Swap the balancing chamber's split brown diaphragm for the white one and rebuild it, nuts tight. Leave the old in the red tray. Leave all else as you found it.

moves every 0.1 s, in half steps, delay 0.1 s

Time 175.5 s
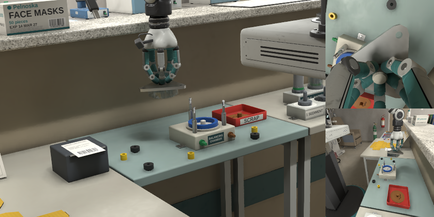C515 R496581640500600500500500600017t500484646i516495647m509513647r491513647l485495646e551448587

R574496498500456500500
R576496499500458500500
R576498499498460499500
R565500500500466500500
R551508499501474498500
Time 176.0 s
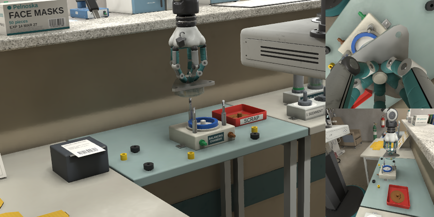C515 R517581640499600500458500591017t500484646i516495647m509513647r491513647l485495646e560442587

R532530499501484498500
R519552500
R508550501500498500500
R504536499
R503516499
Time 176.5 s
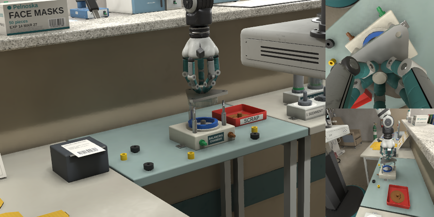C515 R525590640500600500446500584017t500484646i516495647m509513647r491513647l485495646e560445591

hold
R503496499
hold
Ri482504490m492487491l515504492
hold
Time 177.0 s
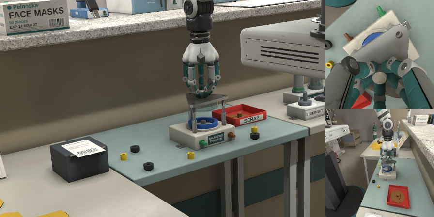C515 R525593640500600500446500584017t500484646i516495647m509513647r491513647l485495646e559447592

R503498499500498500500
R503502499
R500506500
R502508501
R503508499
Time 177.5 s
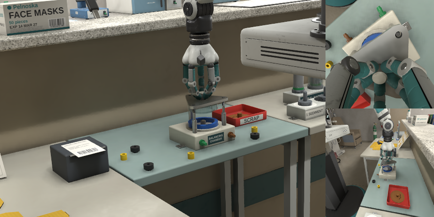C515 R525594640500600500445500584017t500483646i516495647m509513646r491513647l485495647e559447593

R503506499
R503506499
R503508499
R503508499
R502508501
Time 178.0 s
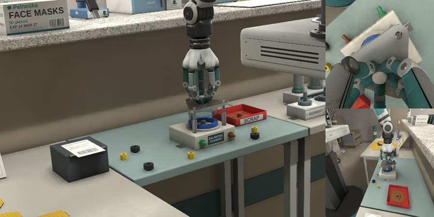C515 R525597640500600500445500584017t500483646i516495647m509513646r491513647l485495647e558449594

R502506501
R504506499
R504508499
R503508499
R503508499
